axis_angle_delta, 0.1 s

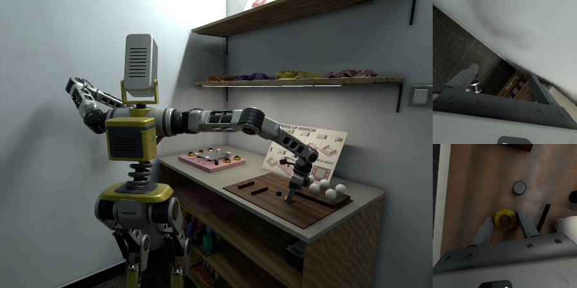R 23 -652 22, 8 28 -96, 95 -30 -1, 54. L 393 286 168, 12 32 -94, 94 -34 0, 110. Base. Camera -1018 -482 493, 96 14 -22, 14 -99 -1

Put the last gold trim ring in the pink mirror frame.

right position: 0.0 0.0 0.0; gripper: 3.6
base: 0.0 0.0 0.0
